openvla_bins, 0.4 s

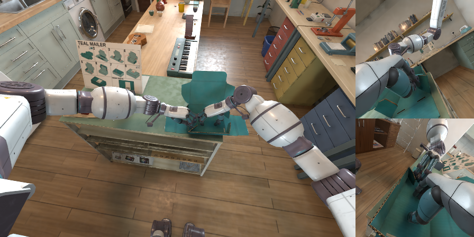R 181 26 811, -4 57 82, -100 -9 2, 55, tips 22 20 153, 30 96 155, 6 95 155. L 75 33 777, 60 52 60, -79 27 55, 0, tips 18 -59 148, 33 -57 153, 4 -64 154. Base. Head 8 55. Camera 1503, 0 -57 -82

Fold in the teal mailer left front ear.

128 128 128 128 128 128 119 128 128 128 128 128 128 128 128 128 130 129 128 128 128 128 0 127 134 129 129 124 129 128 126 129 128 128 128 128 128
